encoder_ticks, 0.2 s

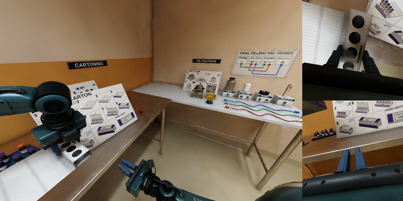R joints 10 32 -53 115 -50 -15 -103, 435 5 13, 74 67 1, 67 -74 0, 14. L joints 122 36 -109 112 95 -89 -65, 450 171 172, 26 23 -94, 68 -73 1, 50. Torso joints 358. Base. Camera 117 -28 460, 87 -28 -41, -31 -95 0
2159,2413,1450,3357,1474,1876,872,14,3432,2457,804,3322,3127,1033,1303,50,358,0,0,2048

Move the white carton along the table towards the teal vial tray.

2159,2413,1450,3356,1474,1877,873,14,3432,2456,803,3320,3127,1033,1303,47,358,-8,10,2049
